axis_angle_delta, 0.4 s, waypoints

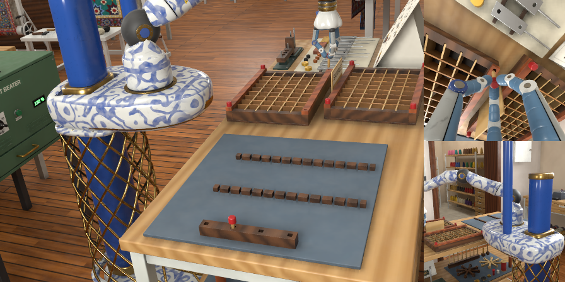R 507 435 107, 1 -1 -100, 100 0 1, 9, tips 0 -13 146, 11 6 146, -11 6 147. Base. Camera 856 -1296 671, -39 81 -44, 92 38 -12

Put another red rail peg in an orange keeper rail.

position: 0.1 -0.2 -0.2; rotation: 0.73 -0.62 -0.28 1.7; gripper: 0.0; thumb: 0.0 1.5 -0.8; index: -1.9 -1.1 -1.3; middle: 2.1 -1.1 -1.4
base: 0.0 0.0 0.0
